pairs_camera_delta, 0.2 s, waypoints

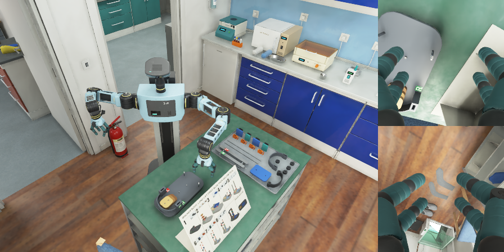R -588 42 1658, 1 74 67, 97 16 -19, 37, tips 19 -26 131, 19 27 131, -19 27 131, -19 -27 131. L 88 260 1438, 1 74 67, 94 22 -26, 91, tips 19 54 131, 19 -53 131, -19 -53 131, -19 53 131. Base. Camera 1314, -1 -74 -67

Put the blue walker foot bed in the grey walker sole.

R: position x=-1 y=+0 z=+0 rotation rx=+0.1 ry=+0.0 rz=-0.4 grip=+1 thumb thumb_x=+0 thumb_y=-1 thumb_z=+0 index index_x=+0 index_y=+0 index_z=+0 middle middle_x=+0 middle_y=+0 middle_z=+0 ring ring_x=+0 ring_y=+0 ring_z=+0 | L: position x=+117 y=-5 z=+42 rotation rx=+0.2 ry=-16.0 rz=-14.4 grip=+1 thumb thumb_x=+0 thumb_y=+0 thumb_z=+0 index index_x=+0 index_y=+0 index_z=+0 middle middle_x=+0 middle_y=+0 middle_z=+0 ring ring_x=+0 ring_y=+0 ring_z=+0 | base forward=-1 left=+1 turn_left=+0.0
